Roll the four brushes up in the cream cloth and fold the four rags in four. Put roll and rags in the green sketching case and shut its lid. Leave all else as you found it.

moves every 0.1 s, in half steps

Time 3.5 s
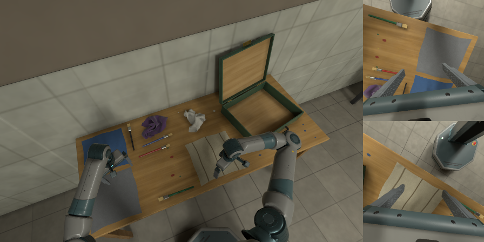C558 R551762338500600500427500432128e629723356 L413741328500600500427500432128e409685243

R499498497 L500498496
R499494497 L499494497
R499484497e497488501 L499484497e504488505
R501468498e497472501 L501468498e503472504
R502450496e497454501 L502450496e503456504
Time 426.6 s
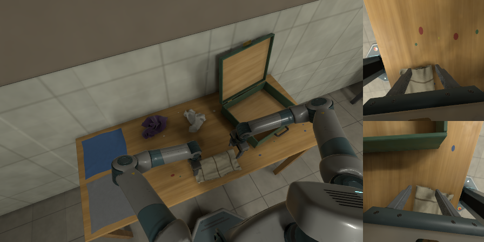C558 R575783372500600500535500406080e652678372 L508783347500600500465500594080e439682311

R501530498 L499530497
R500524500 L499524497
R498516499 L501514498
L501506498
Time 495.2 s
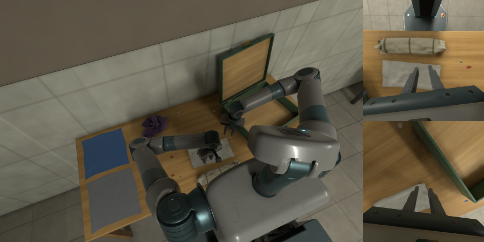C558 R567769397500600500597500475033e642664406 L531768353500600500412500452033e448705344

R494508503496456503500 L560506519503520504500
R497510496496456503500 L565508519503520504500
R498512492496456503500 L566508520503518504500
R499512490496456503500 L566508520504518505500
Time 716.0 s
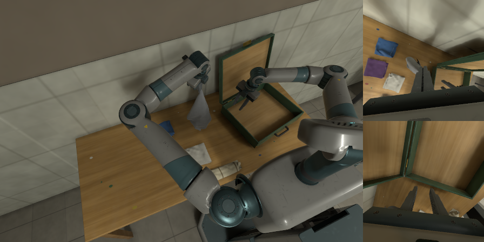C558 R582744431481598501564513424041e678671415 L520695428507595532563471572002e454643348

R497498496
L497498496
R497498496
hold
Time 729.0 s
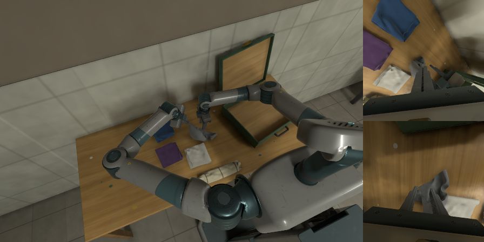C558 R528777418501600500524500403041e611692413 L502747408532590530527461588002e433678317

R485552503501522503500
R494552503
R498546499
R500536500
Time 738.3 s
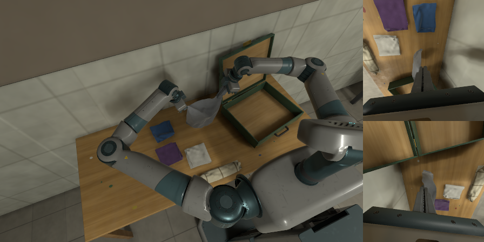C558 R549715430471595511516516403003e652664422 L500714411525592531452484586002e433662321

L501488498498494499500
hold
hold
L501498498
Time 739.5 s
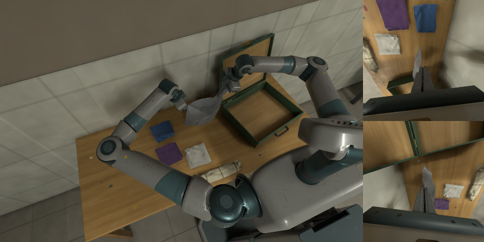C558 R549714430470595511516516403003e654662422 L499713411525592531451485586002e433661322

hold
hold
hold
hold
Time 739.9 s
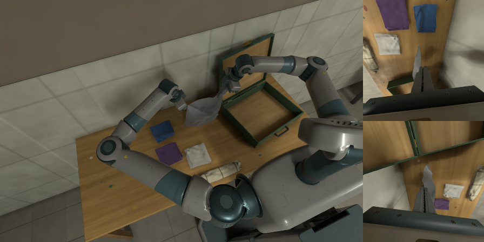C558 R549714430470595511516516403003e654662422 L499713411525592531451485586002e433661322

hold
hold
hold
hold
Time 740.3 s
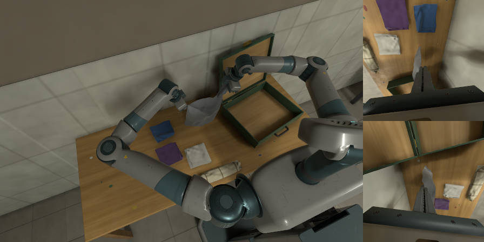C558 R549714430470595511516516403003e654662422 L499713411525592531451485586002e433661322

hold
hold
hold
hold
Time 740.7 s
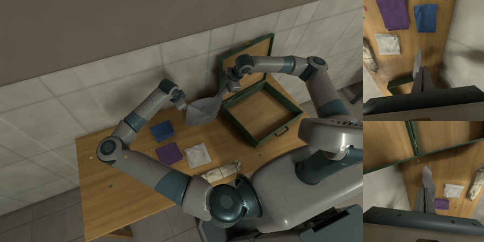C558 R549714430470595511516516403003e654662422 L499713411525592531451485586002e433661322

hold
hold
hold
hold
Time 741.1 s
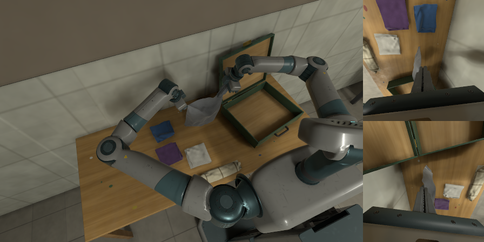C558 R549714430470595511516516403003e654662422 L499713411525592531451485586002e433661322

hold
hold
hold
hold
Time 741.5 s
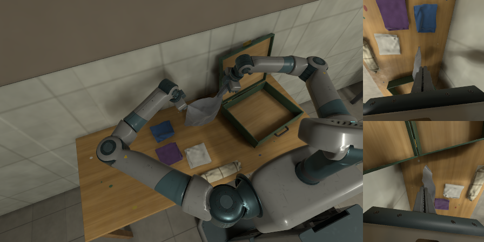C558 R549714430470595511516516403003e654662422 L499713411525592531451485586002e433661322

hold
hold
hold
hold
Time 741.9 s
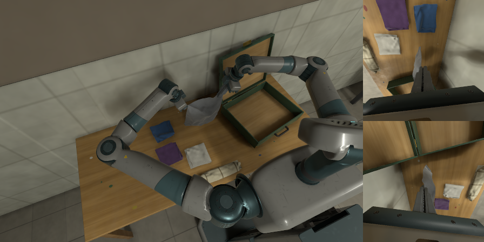C558 R549714430470595511516516403003e654662422 L499713411525592531451485586002e433661322

hold
hold
hold
hold
hold
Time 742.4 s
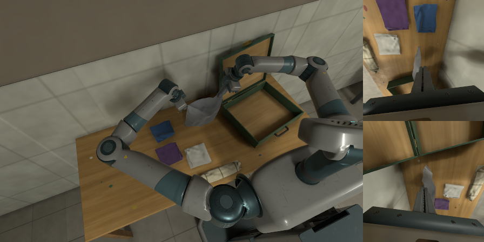C558 R549714430470595511516516403003e654662422 L499713411525592531451485586002e433661322

R504492497 L500494496
R506488497499498502500 L498488495497500501500
R509478496497496501500 L496480491495500502500
R512474495496494503500 L494474490494500503500
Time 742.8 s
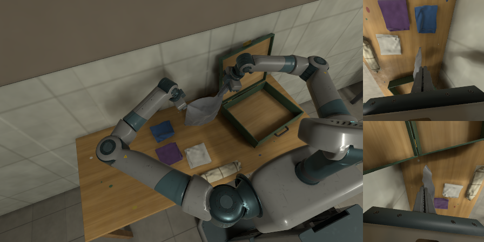C558 R550712429470595510517515403003e654662422 L499712410525592529451486586002e433660322

R511474497496494503500 L494474490494500503500
R511478497496496503500 L496478491
L498484492496500503500
hold
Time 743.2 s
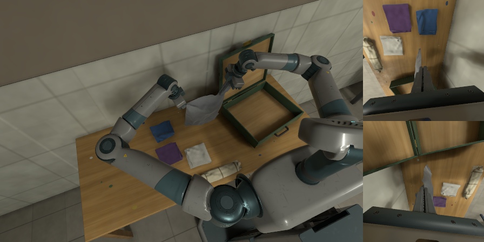C558 R551709429468595507519514403003e656661422 L498709409523594527451487586002e433658322

hold
L501498498
hold
hold
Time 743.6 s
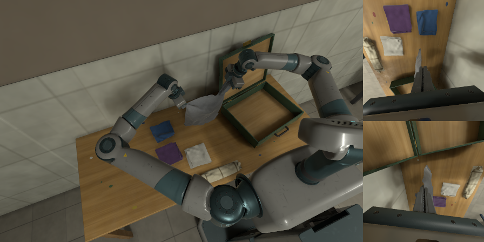C558 R551709429468595507519514403003e656661422 L498708409523594527451487586002e434657323

hold
hold
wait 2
B499505500
B498513500
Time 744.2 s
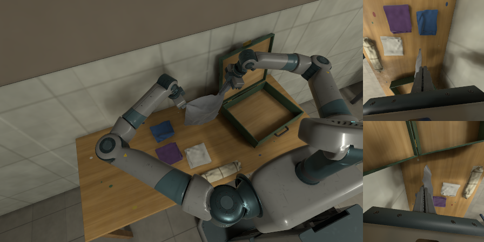C558 R551709429468595507519514403003e656661421 L498709409523594526451487586002e433657322

B497521499
B495529499
L494498494501500498500 B494537500
B493544500
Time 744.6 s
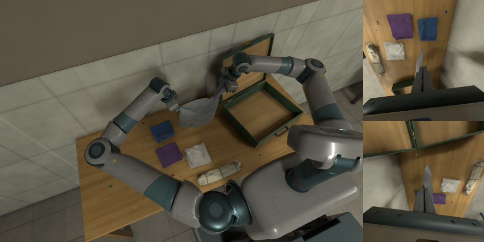C558 R541709423468595507519514403003e645661415 L487708403523594526451487586002e422657316

B492549499
B491555498
B491560499
B490564499
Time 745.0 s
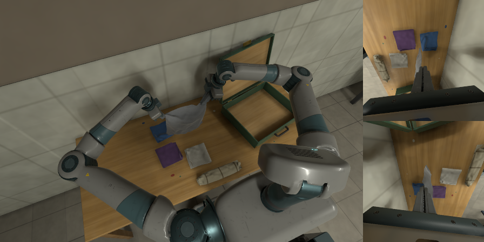C558 R521709411468595507519514403003e625661403 L467708392523594526451487587002e402657305

B489567499
B489569499
B489569499
B489569499
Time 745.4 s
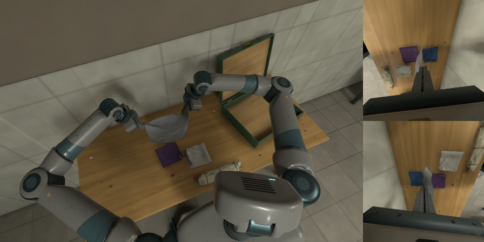C558 R494709396468595507518514403003e600661388 L441708377523594527452487587002e376657290

B489568499
B490566499
B490563499
B491559499
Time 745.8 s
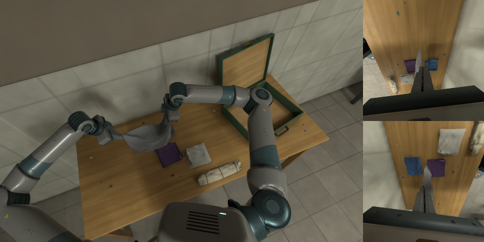C558 R469709382469595507518514403003e574661373 L416708362524594526452488587002e351657276

B491554499
B492548499
B494541499
B495534500
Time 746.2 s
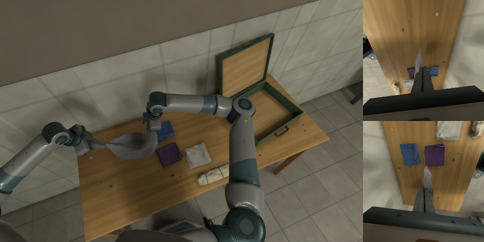C558 R451709371469595508518514403003e556661362 L397708352524593527452487587002e332657266

B496526500
B497518499
B498510500
hold
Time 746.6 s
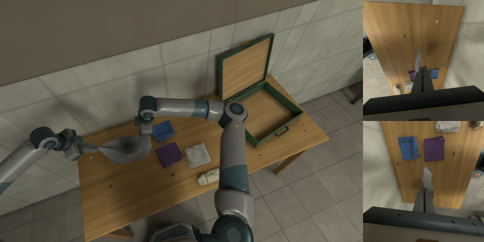C558 R443709367469595508518514403003e549661358 L390709348524593526452488587002e325657262

hold
hold
hold
hold
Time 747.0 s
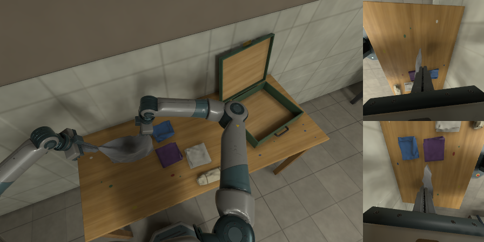C558 R444709367468595507518514403003e549661358 L390708348523594526452487587002e324657262

hold
hold
hold
hold
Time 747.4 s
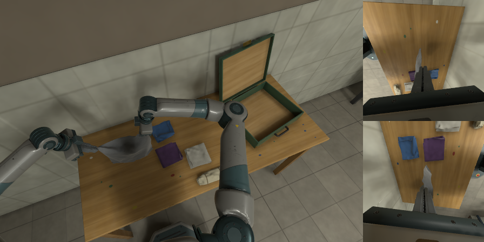C558 R444709367468595508518514403003e548661358 L390708348524594526452487587002e324657262

hold
hold
hold
hold
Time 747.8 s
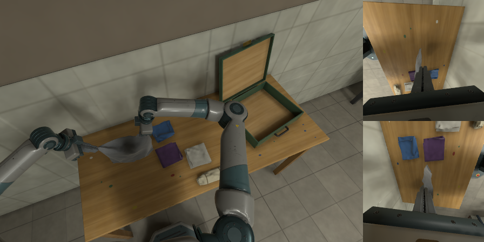C558 R444709367468595508518514403003e549661358 L390708348523594526452488587002e324657262

hold
R504500484498500499500 L504500484498500499500
R507504467496500500500 L505504466496500498500
R510508448492500498500 L507508445492500498500
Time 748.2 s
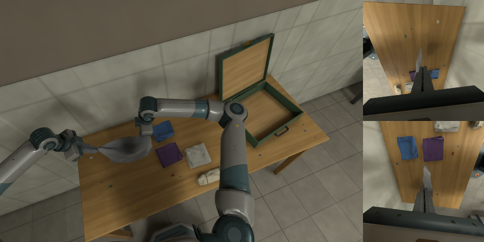C558 R444709365469595507518513402003e549661358 L390709346524594526452488587002e324658261

R513510434489498499500 L509510430490500497500
R514510425488498498500 L511510422489500496500
R516512422488498498500 L510512419489500496500
R516512420488498498500 L510512419489500496500
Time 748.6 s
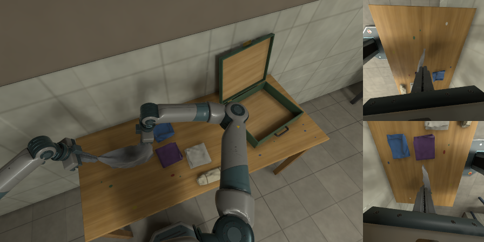C558 R446711354470595501518507402003e550663357 L392711334526594521452494587002e321659255

R516512422488498498500 L512512420487498495500
R516512422486498497500 L512512420487498495500e483500464
R516512422486500497500e498510499 L513512418487500495500
R516512420486500497500e498510499 L511512417489500496500
